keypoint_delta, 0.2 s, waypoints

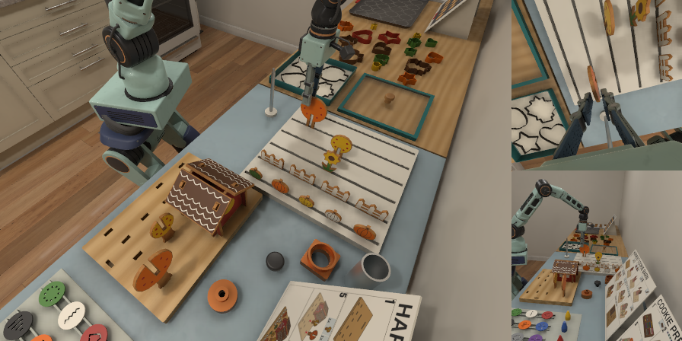R 162 477 647, 0 100 0, -56 0 -83, 22. Base. Camera 609, 0 79 61, 100 0 0

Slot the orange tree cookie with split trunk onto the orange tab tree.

R500509500501500499501500499 B500500500
